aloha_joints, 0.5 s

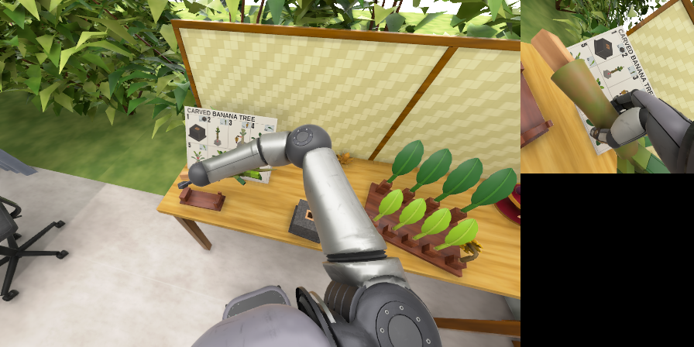R joints 103 12 59 91 -125 -72 102, 571 14 202, 12 -15 -98, 97 -20 15, 27, tips 14 19 104, 18 59 105, 3 59 105, -11 60 102. Torso joints 836. Base. Camera 124 -23 742, 59 -18 -79, -29 -96 0
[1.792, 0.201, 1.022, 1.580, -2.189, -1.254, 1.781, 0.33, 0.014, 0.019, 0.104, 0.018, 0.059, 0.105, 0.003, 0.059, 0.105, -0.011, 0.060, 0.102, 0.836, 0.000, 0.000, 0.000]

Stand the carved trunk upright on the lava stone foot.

[2.031, 0.650, 0.935, 1.949, -2.193, -0.996, 1.279, 0.16, 0.014, 0.053, 0.090, 0.017, 0.037, 0.098, 0.003, 0.047, 0.101, -0.010, 0.054, 0.100, 0.837, 0.000, 0.000, 0.000]
